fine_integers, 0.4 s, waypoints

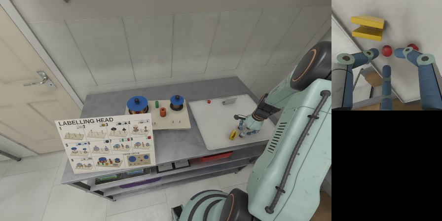R 340 -350 891, 0 0 -100, 52 -85 0, 34, tips 0 -25 146, 22 12 147, -22 12 146. Base. Head -12 50. Camera 44 194 1564, 63 -14 -76, -21 -98 0
34008,-35040,89062,30220,8503,38,3435,0,-2536,14643,2200,1240,14659,-2161,1239,14624,0,0,0,-2116,8651

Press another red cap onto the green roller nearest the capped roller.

33985,-35022,86033,30224,8503,34,3447,0,-2507,14641,2216,1238,14655,-2165,1251,14619,5,-14,0,-2116,8650
